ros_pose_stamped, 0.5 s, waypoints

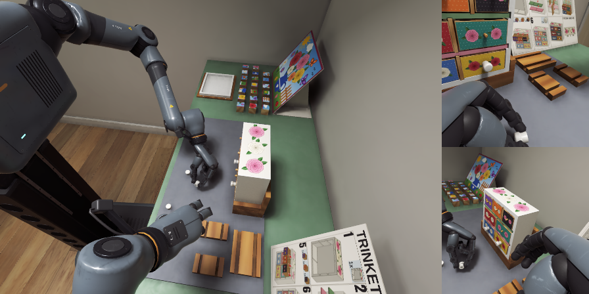R 454 -178 239, -20 37 -91, 88 48 1, 74, tips 17 1 124, 28 92 125, 6 92 125, -13 40 66. L 462 29 50, -32 -56 -76, -92 38 12, 4, tips 17 -30 124, 24 -57 125, 6 -44 65, -13 -42 58. Base. Camera 547 -357 719, -1 64 -77, 100 4 2
right_pose: {position: {x: 0.4539, y: -0.1780, z: 0.2394}, orientation: {x: -0.495, y: -0.841, z: -0.113, w: 0.186}}
right_gripper: {position: 0.0740}
right_thumb: {thumb_x: 0.0168, thumb_y: 0.0014, thumb_z: 0.1241}
right_index: {index_x: 0.0277, index_y: 0.0919, index_z: 0.1249}
right_middle: {middle_x: 0.0056, middle_y: 0.0918, middle_z: 0.1249}
right_ring: {ring_x: -0.0131, ring_y: 0.0401, ring_z: 0.0663}
left_pose: {position: {x: 0.4624, y: 0.0291, z: 0.0502}, orientation: {x: 0.540, y: -0.768, z: 0.145, w: 0.314}}
left_gripper: {position: 0.0037}
left_thumb: {thumb_x: 0.0165, thumb_y: -0.0301, thumb_z: 0.1242}
left_index: {index_x: 0.0243, index_y: -0.0566, index_z: 0.1252}
left_middle: {middle_x: 0.0056, middle_y: -0.0440, middle_z: 0.0653}
left_ring: {ring_x: -0.0135, ring_y: -0.0424, ring_z: 0.0580}
base: {forward: 0.0000, left: 0.0000, turn_left: 0.000}

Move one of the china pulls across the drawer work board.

right_pose: {position: {x: 0.4537, y: -0.1780, z: 0.2394}, orientation: {x: -0.495, y: -0.841, z: -0.113, w: 0.185}}
right_thumb: {thumb_x: 0.0170, thumb_y: 0.0020, thumb_z: 0.1241}
right_index: {index_x: 0.0278, index_y: 0.0926, index_z: 0.1249}
right_middle: {middle_x: 0.0056, middle_y: 0.0920, middle_z: 0.1249}
right_ring: {ring_x: -0.0133, ring_y: 0.0398, ring_z: 0.0661}
left_pose: {position: {x: 0.4459, y: 0.0562, z: 0.0628}, orientation: {x: 0.556, y: -0.804, z: 0.090, w: 0.193}}
left_gripper: {position: 0.0000}
left_thumb: {thumb_x: 0.0185, thumb_y: -0.0393, thumb_z: 0.1220}
left_index: {index_x: 0.0238, index_y: -0.0480, index_z: 0.1222}
left_middle: {middle_x: 0.0056, middle_y: -0.0440, middle_z: 0.0660}
left_ring: {ring_x: -0.0133, ring_y: -0.0427, ring_z: 0.0581}
base: {forward: -0.0001, left: 0.0000, turn_left: 0.000}
